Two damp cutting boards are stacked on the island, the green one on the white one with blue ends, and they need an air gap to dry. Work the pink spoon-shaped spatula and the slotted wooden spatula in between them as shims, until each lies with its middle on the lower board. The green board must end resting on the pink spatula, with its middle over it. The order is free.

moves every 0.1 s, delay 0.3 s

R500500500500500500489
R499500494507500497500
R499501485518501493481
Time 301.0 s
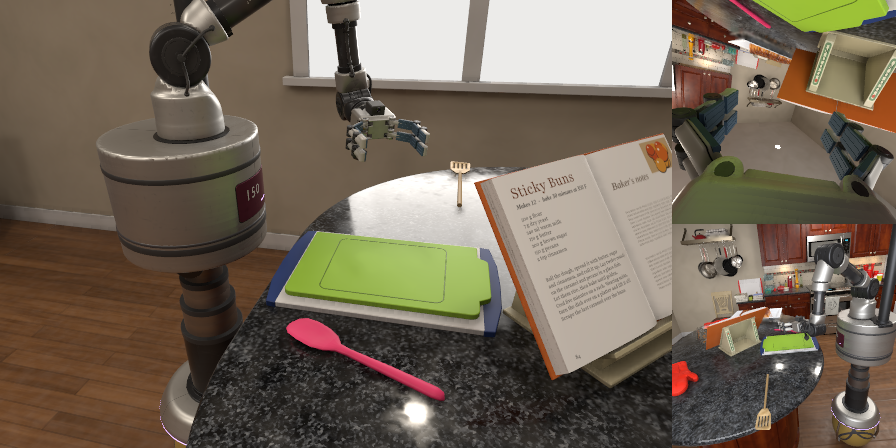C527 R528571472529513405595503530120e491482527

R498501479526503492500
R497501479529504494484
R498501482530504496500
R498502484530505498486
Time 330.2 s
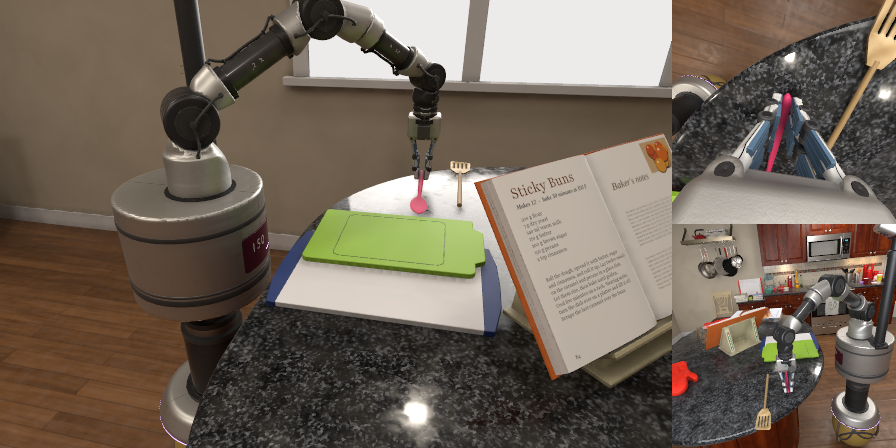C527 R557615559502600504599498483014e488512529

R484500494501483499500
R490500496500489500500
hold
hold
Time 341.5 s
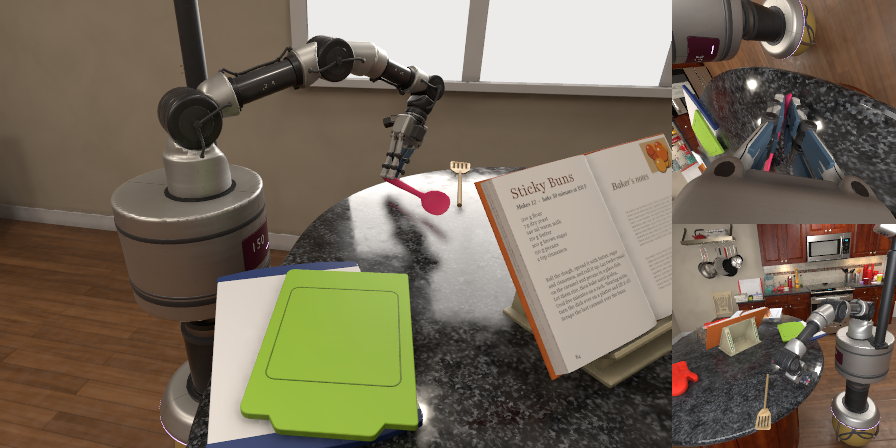C527 R536615554460580456572557540007e494538544

hold
hold
hold
hold
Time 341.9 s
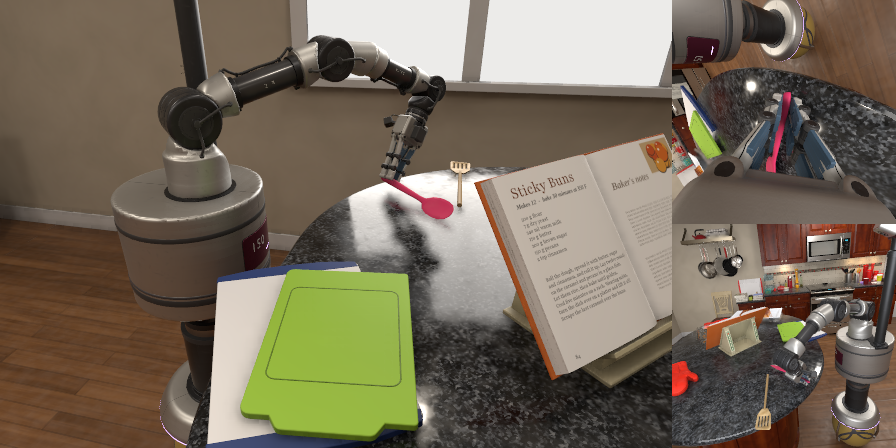C527 R536615554459581458571557541017e494538543

hold
hold
hold
hold
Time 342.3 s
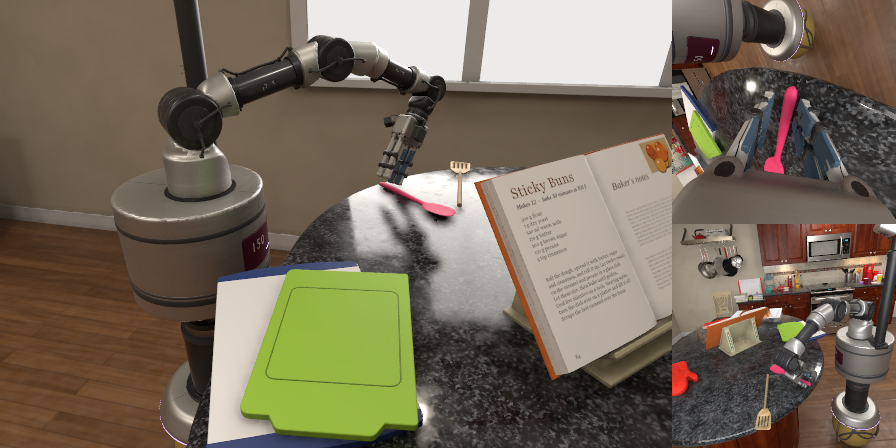C527 R536615554459581458571557541036e494538543

R498479492499501499497
R496460482498503498500
R492457468496508494496
R487471457494513490496
R485483450492517488500
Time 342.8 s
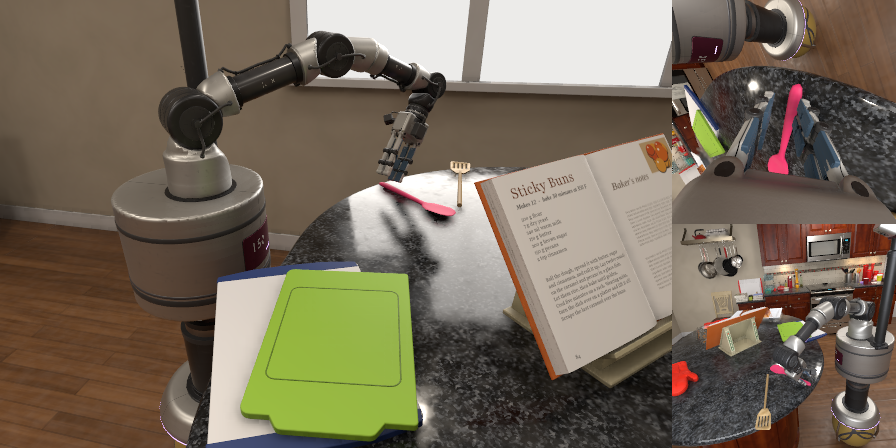C527 R536610552459581457572557540034e494535542

R483491447490520486500
R483497447490521486500
R483499447491520485496
R483499446491520485500
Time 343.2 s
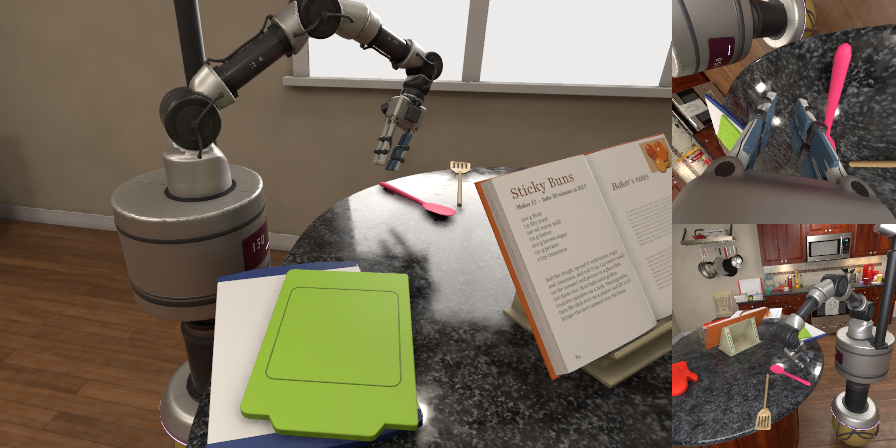C527 R530599534463583458585548519029e487513532

R483498447491521485497
R483499447491521485500
R483499447492521486497
R483499446492521485500
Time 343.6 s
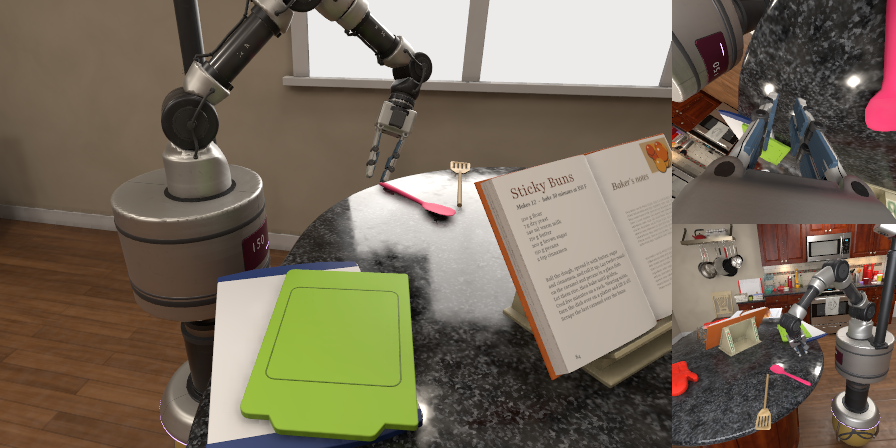C527 R522598511468584457595529487024e479499521

R484499446492521485500
R483499446492521485500
R483499446493521485496
R483499446493521485500
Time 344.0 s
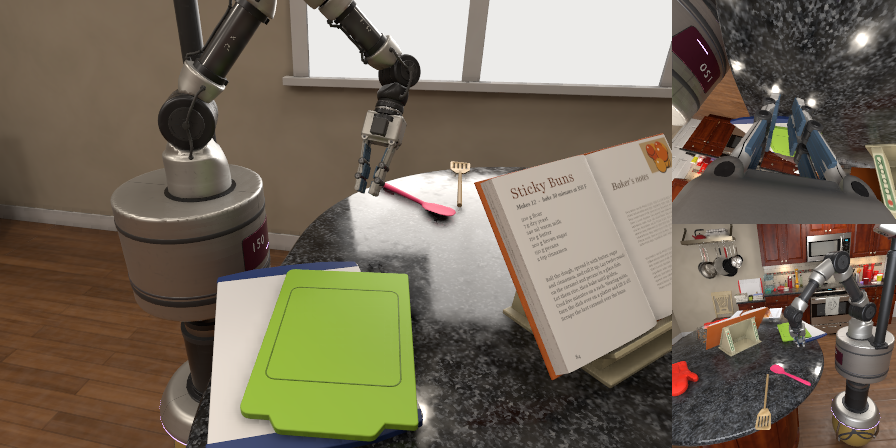C527 R515598489473586456590506456020e472490510

R483499446493521485497
R483499446494521485500
R482499447494521484497
R480499446494522484500
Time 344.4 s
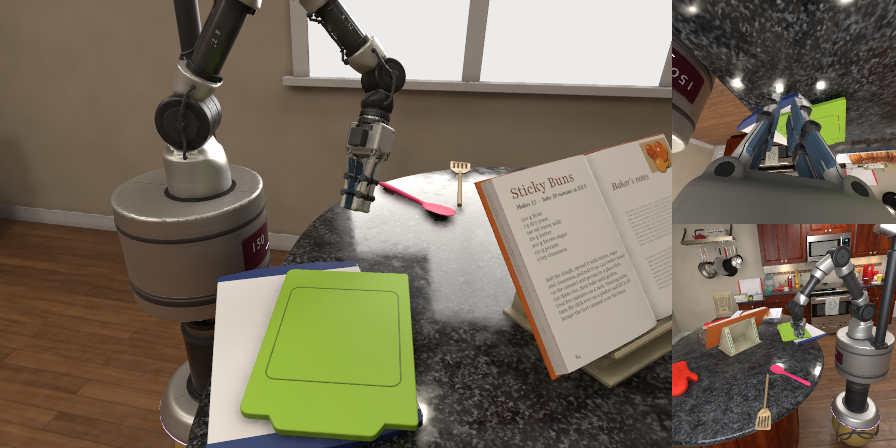C527 R508598467478587455571483432015e464485500

R480499448495522484500
R479499448495522485500
R478499448495521485500
R477500448496521485500
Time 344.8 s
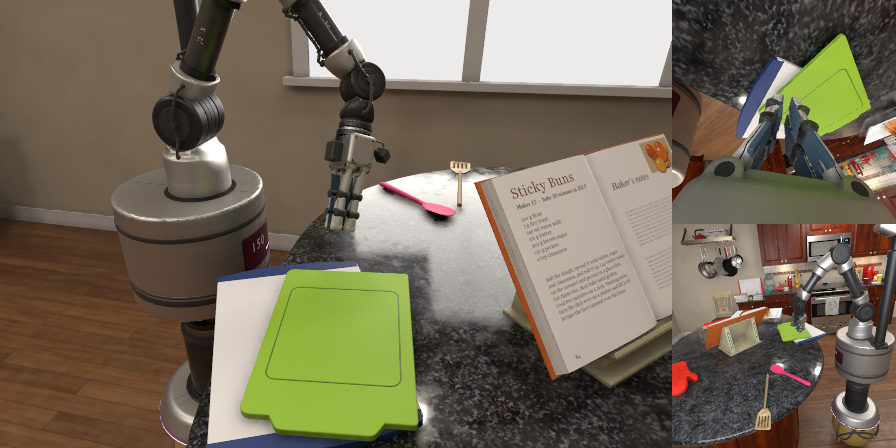C527 R499597445484588455541464416011e457481491

R476500448496522484496
R476500447496522484500
R476499448496522484489
R477499448497522484500
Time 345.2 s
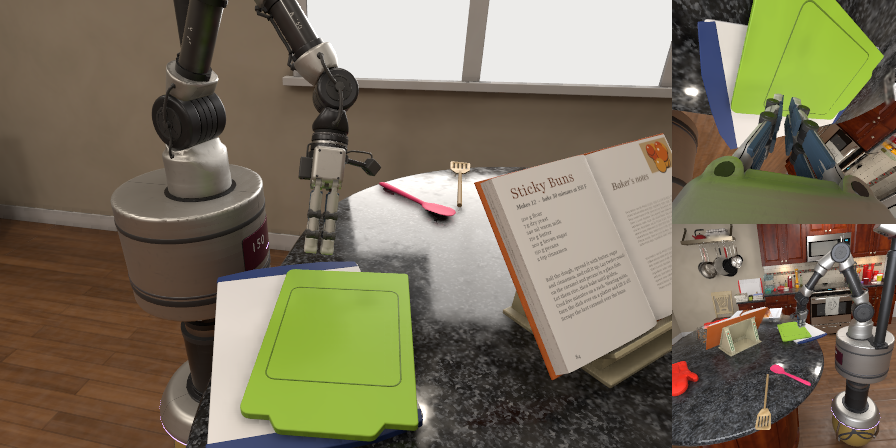C527 R490597424489588454505454411011e450480483

R476499447498522484500
R476500447498522484500
R476500448498522484500
R476500447498522484500
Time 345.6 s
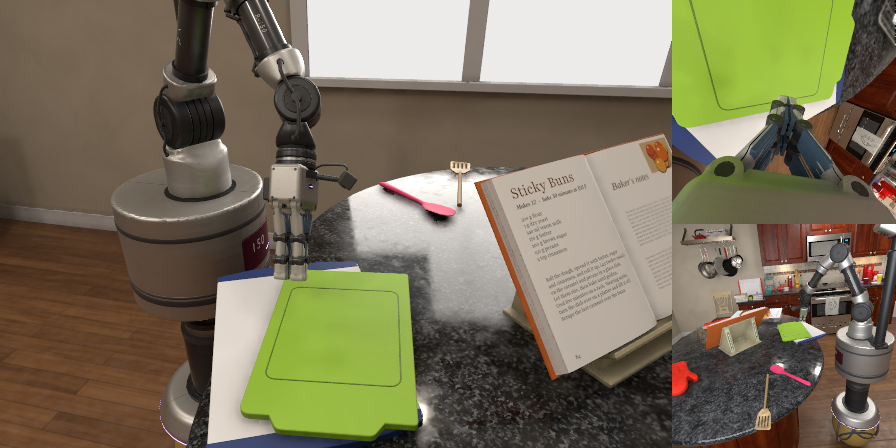C527 R479597403495588453467454418000e445480475

R476500447499521485500
R476500447499521485500
R476502447500522484500
R476506447500522483500
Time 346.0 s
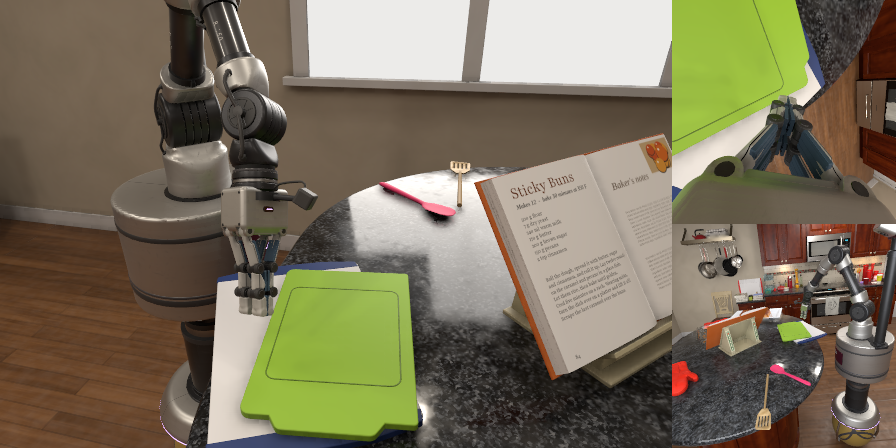C527 R469598382501588452434465434000e441483465

R477511447500522483500
R478518450501522484500
R481521455501521485500
R488516471500513490500
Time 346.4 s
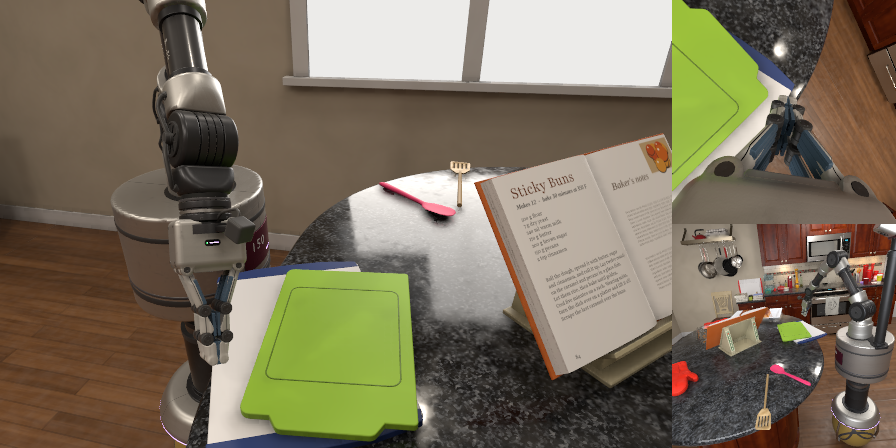C527 R459599360506587452411484459000e436489453

R496507489
R500500499499501500500
hold
hold
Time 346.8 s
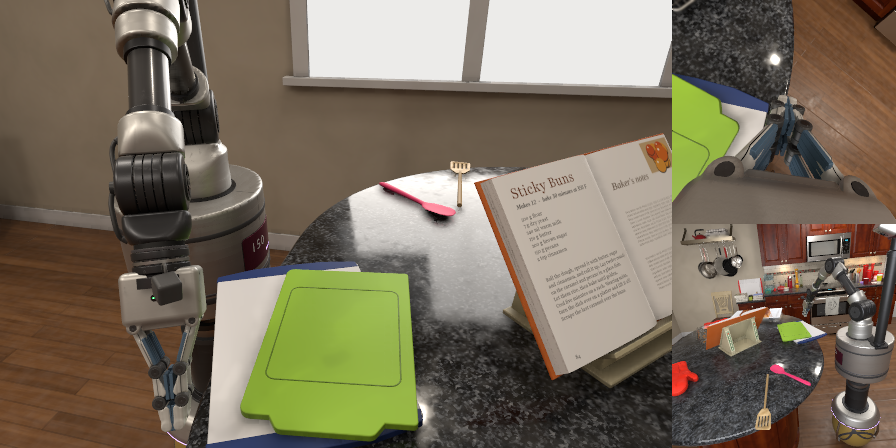C527 R452606345510587451402500480000e433498440

hold
R502514501
R504528501
R508532502
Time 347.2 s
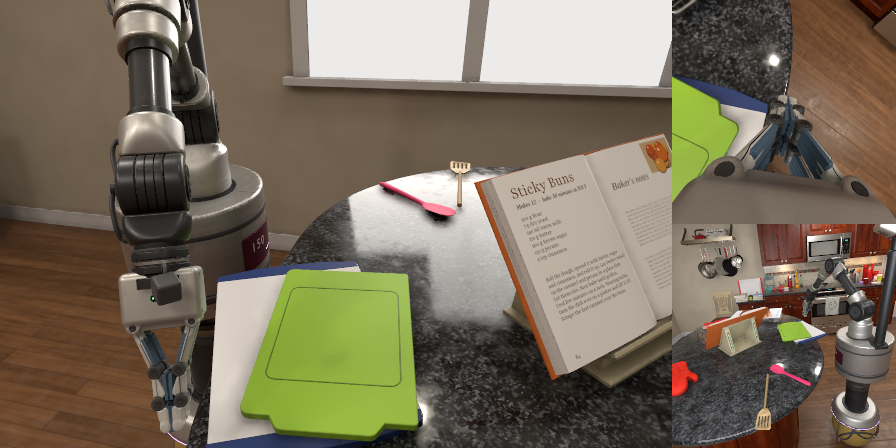C527 R452606345509587451402500481000e433499440

R512523502500499500500
R519511502500496500500
R526504501500494500500
R530501502500493500500
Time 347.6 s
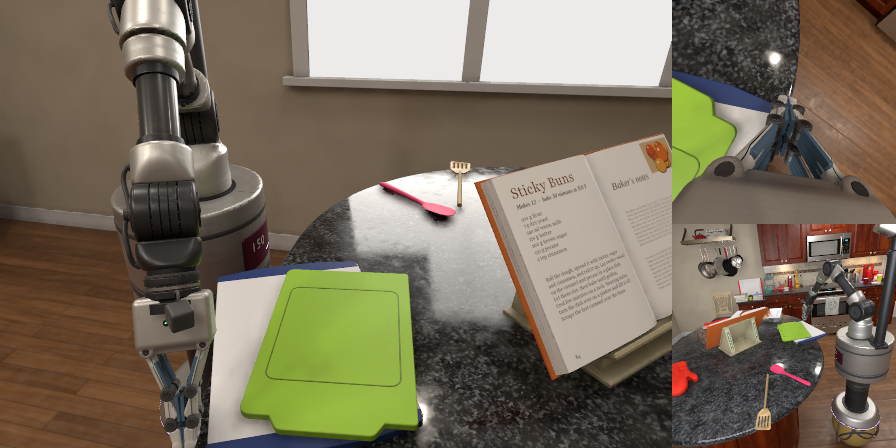C527 R454616346509587451402500481000e434503436

R531501504500492500500
R530500504500492499500
R529500504500492499500
R529500506500492500500
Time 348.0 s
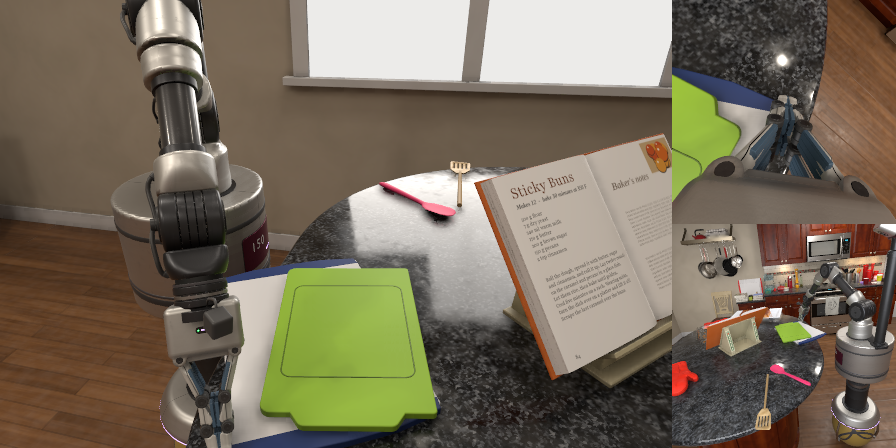C527 R465618346513587452404500473000e439505435

R529500507500491500500
R529500508500491500500
R528499508500492500500
R528499509500492500500
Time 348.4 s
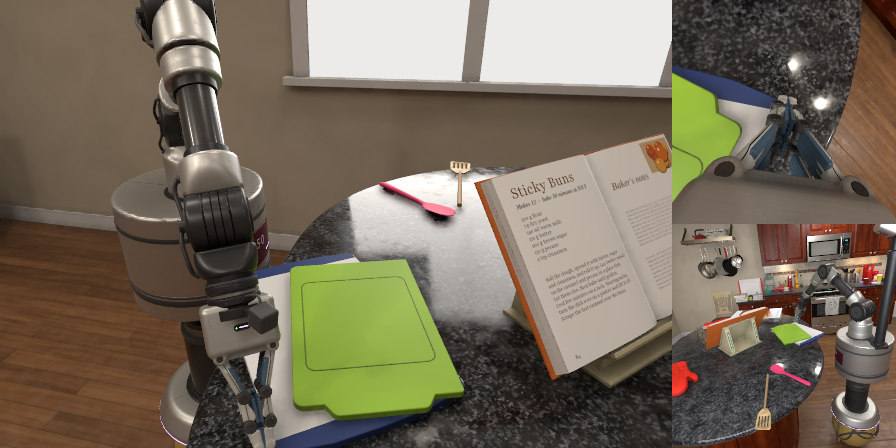C527 R477618348519587454408500461000e443507435

R528499510500492499500
R528500511500492499500
R525500510500492500500
R516500507
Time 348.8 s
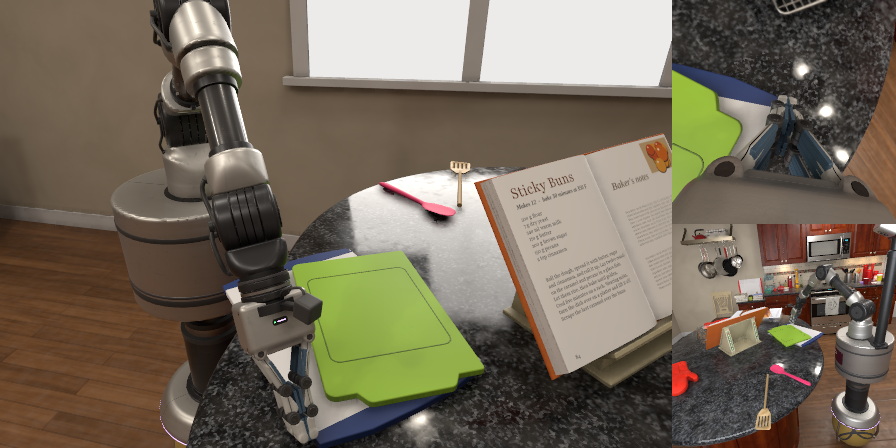C527 R488618351524587456413500451000e447508436

R506500503
hold
hold
R503500494501492500500
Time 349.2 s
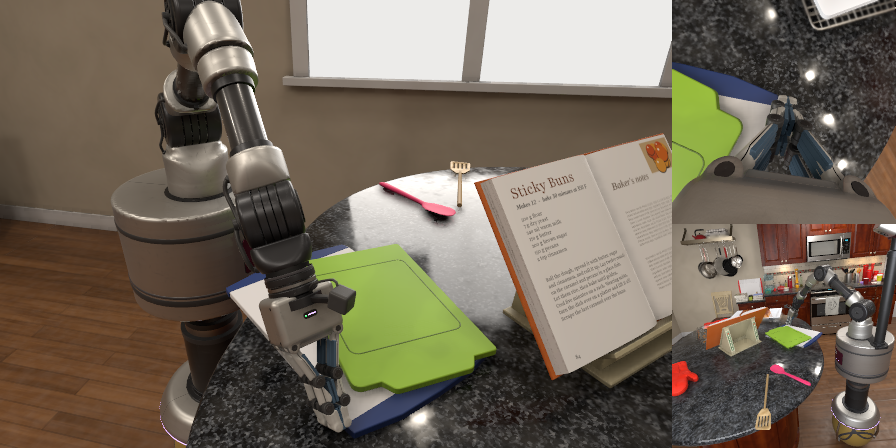C527 R497618354528586458418499443000e451508437

R506500487501485500500
R507500483500481499500
R506500486500481499500
R506499490500481499500
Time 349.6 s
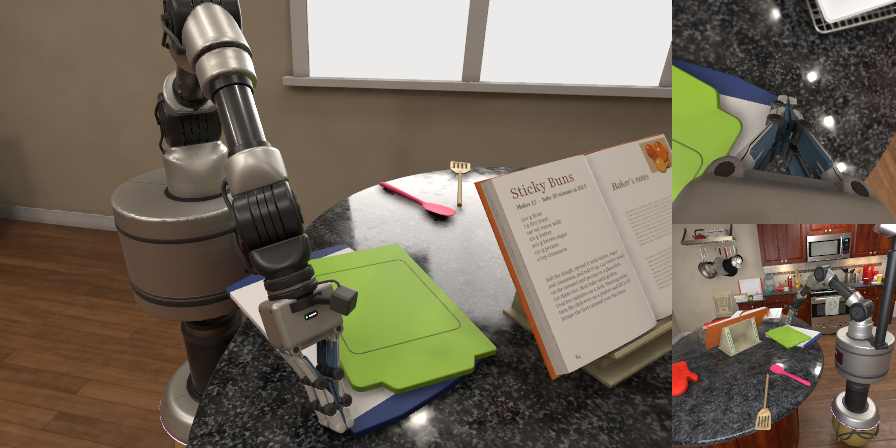C527 R497618353531587461422500437000e451509436

R506499493500481500500
R507500495499481500500
R507500495499481500500
R507501496500482500500
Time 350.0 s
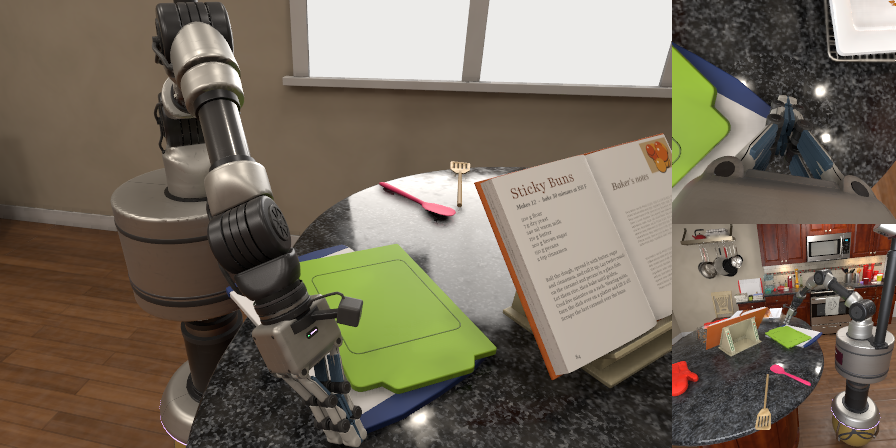C527 R500618348541587471442501419000e448516430

R507501497500483500500
R507500506500488500500
R506500516
R508499522500498499500
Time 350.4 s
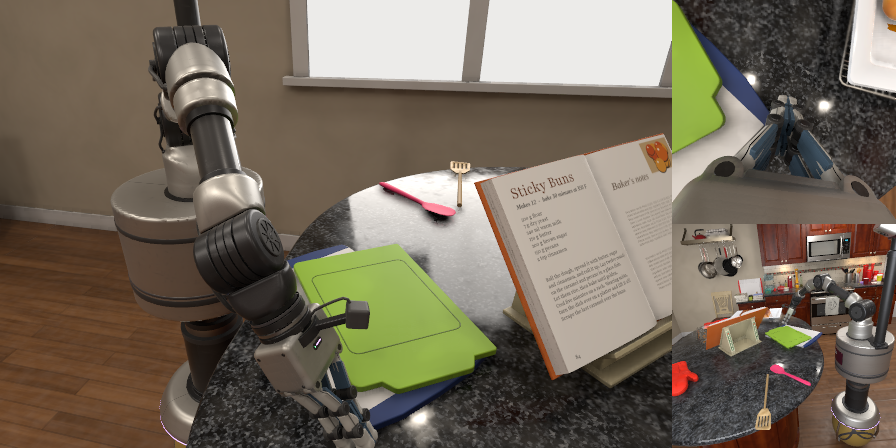C527 R503618346547587483465500406000e448523426

R510500526
R512500524
R513500524501502500500
R515500523
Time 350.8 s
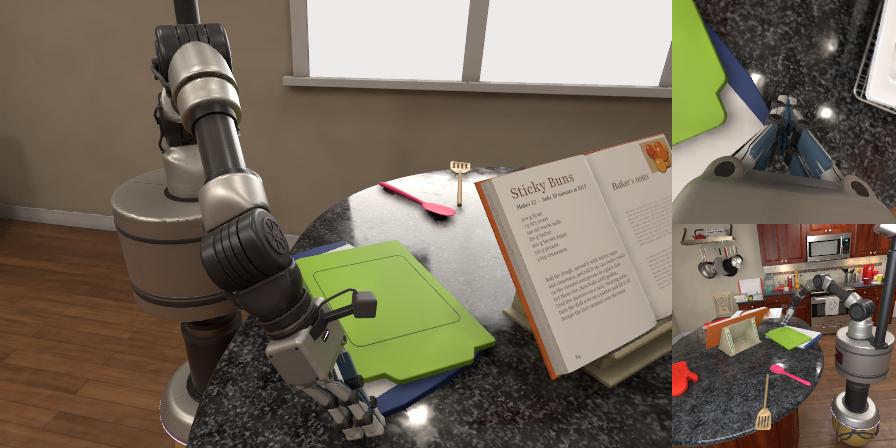C527 R506618352549586486474500404000e448523426

R516500523501502500500
R517500521501502500500
R516500520
R511500514501501500500
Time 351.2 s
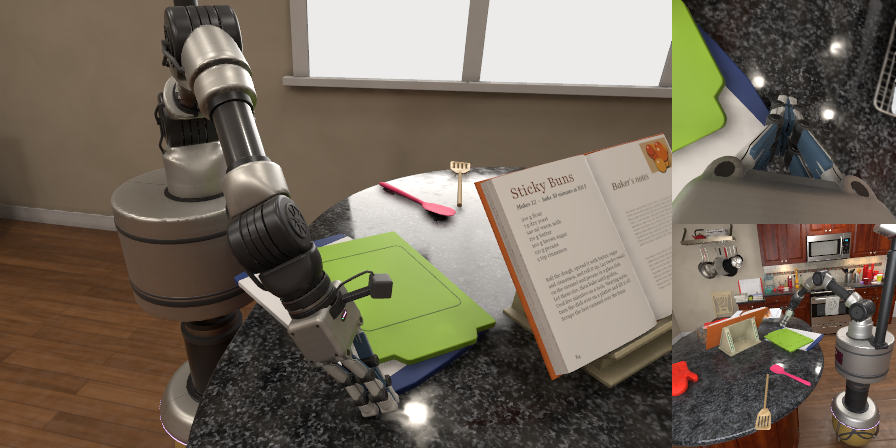C527 R512618360548586485472499404000e451517431

hold
R501500503
hold
hold
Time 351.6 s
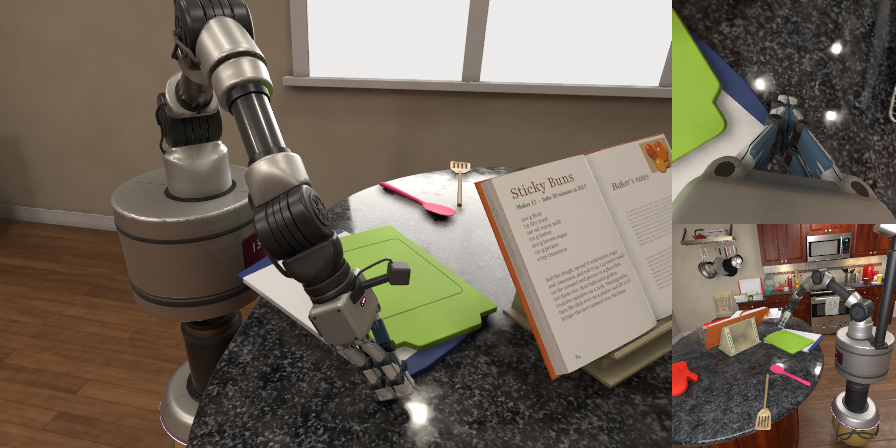C527 R517618366548586484471499404000e455514434

R510500509501500500500
R519500516501499500500
R524500521501500500500
R522500521501502500500
R521500521501504500500
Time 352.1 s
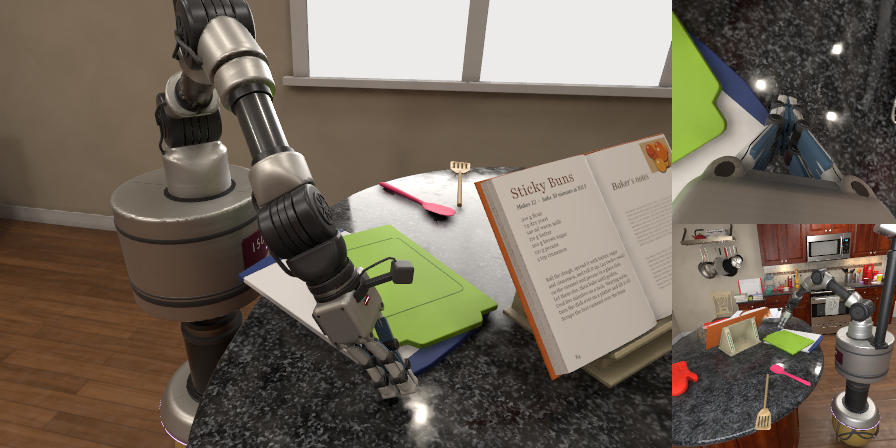C527 R519618367548586485471500404000e455514435

R522500521501504500500
R523499521501505500500
R523499520500506500500
R523499519500506500500
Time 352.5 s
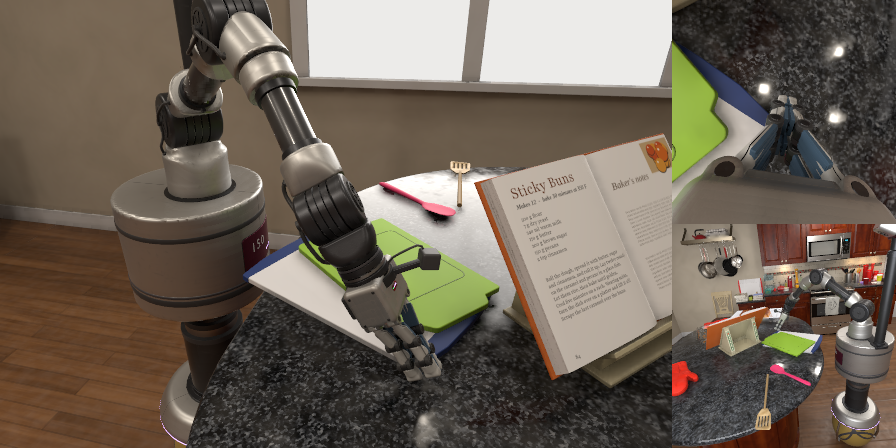C527 R529618375548586484468500405000e460513439

R524500519501505500500
R523500518501501500500
R524500518500497500500
R525500518500494500500
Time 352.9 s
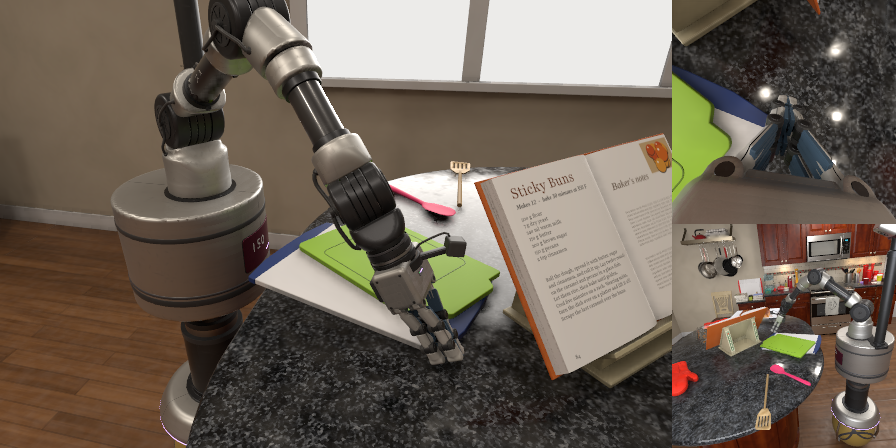C527 R538618383546586480461500408000e466511444

R523500517501493500500
R515500511
hold
hold
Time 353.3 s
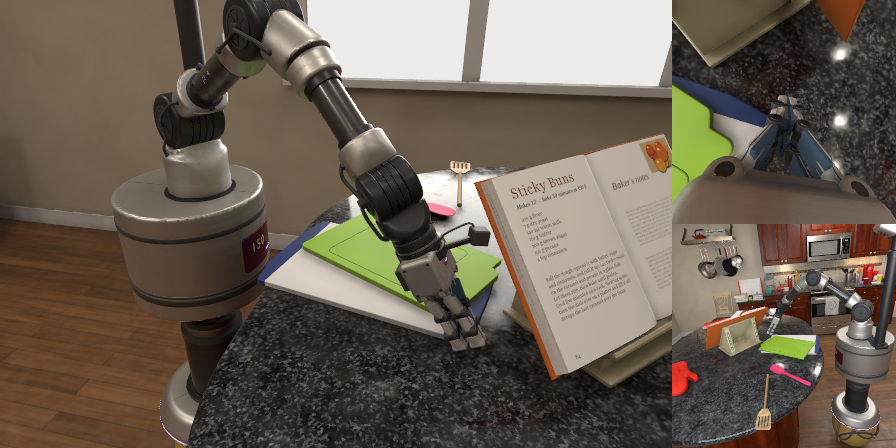C527 R548618389547587482466500406000e471513448

R492489503500501500500
R483480508501504501500
R472482519501508502500
R466494529502512503500
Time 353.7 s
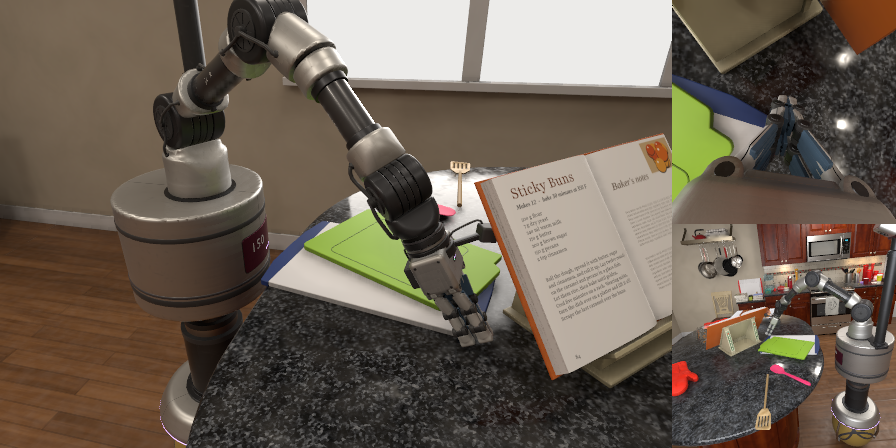C527 R550618391547587484468500405000e473514448

R465502534502513504500
R465502536502513504500
R466502535502513504500
R472504534502512504500
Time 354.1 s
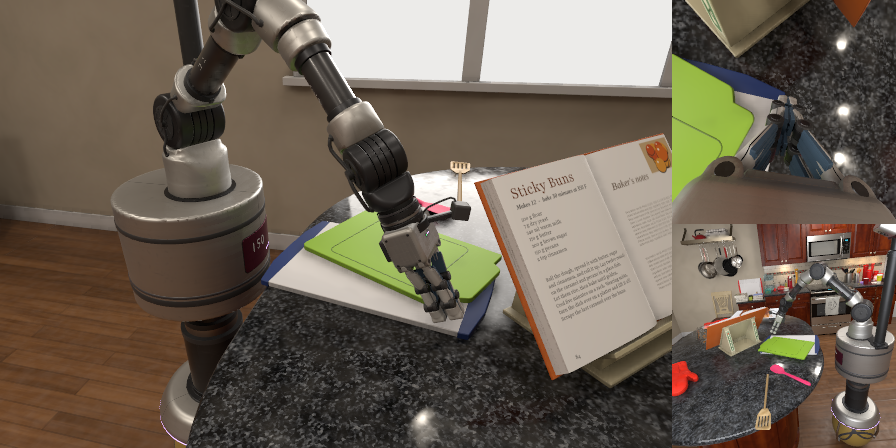C527 R539612400542588480457501410000e467503454

R488506527502507503500
R504507521501501502500
R515505516501497501500
R519503516500495500500
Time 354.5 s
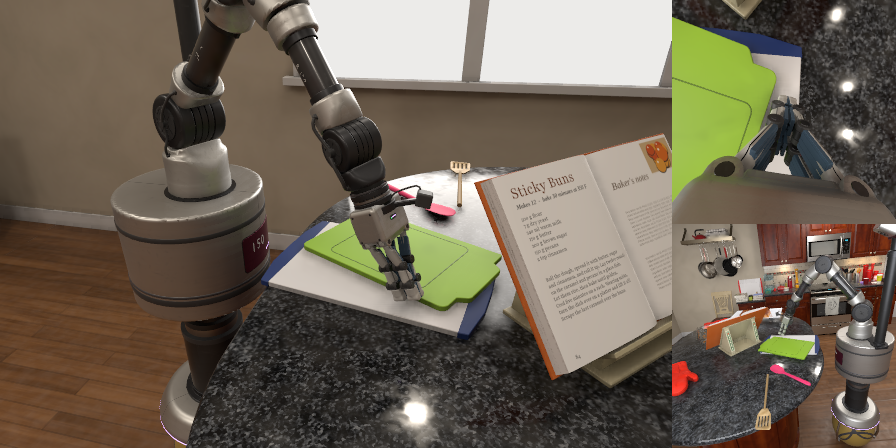C527 R527613415534591476442500418000e463494464

R520501517500494500500
R521501517500494500500
R520500517501494500500
R518500517501494500500
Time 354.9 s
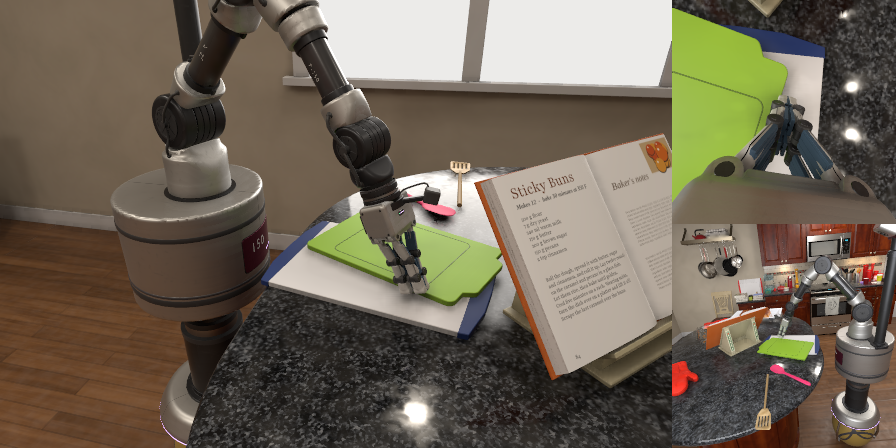C527 R532615421534591478446500416000e466494467

R512499512500496500500
hold
hold
hold
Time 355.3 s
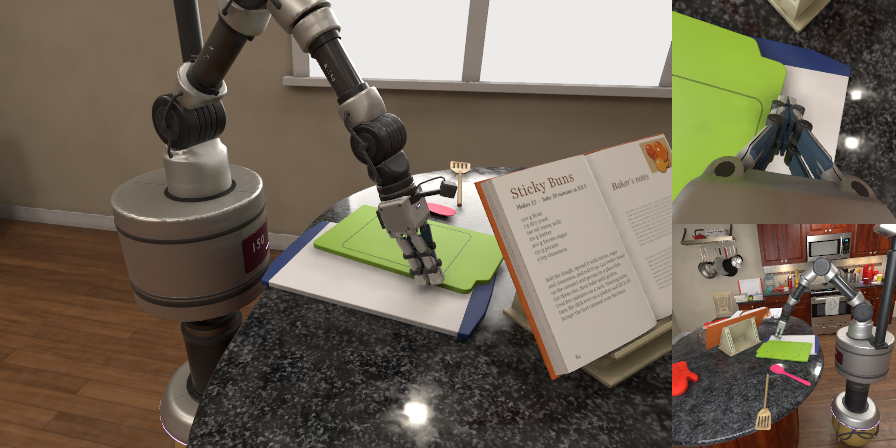C527 R540615428536591481453500412000e470495469

R506500503500497500500
R511500507500495500500
R515500510500495500500
R513500510500495499500
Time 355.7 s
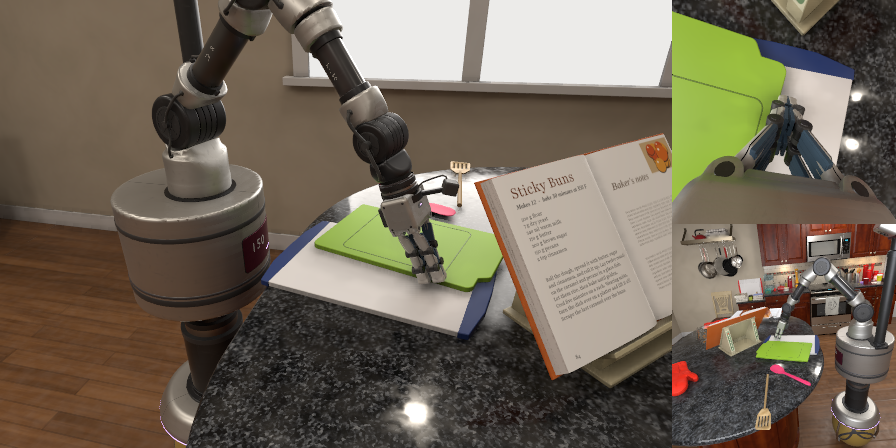C527 R540615428536591481454500411000e470495470

R508500506
R503500502
hold
hold
